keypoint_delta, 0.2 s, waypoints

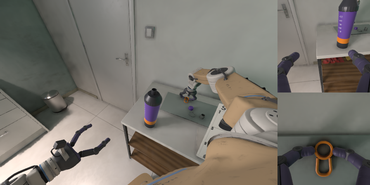R 427 566 605, 17 95 26, 86 -1 -52, 33, tips 0 -25 131, 0 24 131. L -184 399 204, 53 24 81, 84 0 -55, 103, tips 0 60 146, 0 -60 147. Base. Head -33 39. Camera 575, 0 63 78, 100 0 0

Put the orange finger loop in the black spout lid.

R500501501512500491486500506t500502498i500495497 L499500501505500495500500503t500500500i500500500 B500500500 E501500
